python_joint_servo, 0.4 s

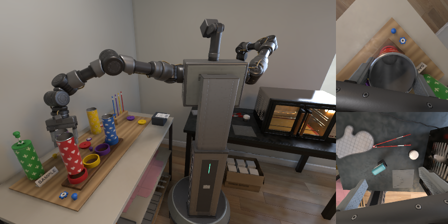R joints 126 38 -130 87 -76 29 133, 563 -386 1185, 0 0 -100, 0 -100 0, 110. L joints 61 134 -137 53 -49 43 36, -354 743 1092, -23 -7 -97, -31 95 0, 73. Torso joints 843. Base. Camera -940 254 1532, 90 2 -43, 2 -100 0
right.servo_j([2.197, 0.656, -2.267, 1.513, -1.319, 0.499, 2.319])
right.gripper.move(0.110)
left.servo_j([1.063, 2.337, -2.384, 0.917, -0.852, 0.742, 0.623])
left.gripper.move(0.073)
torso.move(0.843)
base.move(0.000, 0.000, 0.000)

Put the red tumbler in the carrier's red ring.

left.servo_j([1.083, 2.335, -2.396, 0.913, -0.848, 0.731, 0.625])
left.gripper.move(0.065)
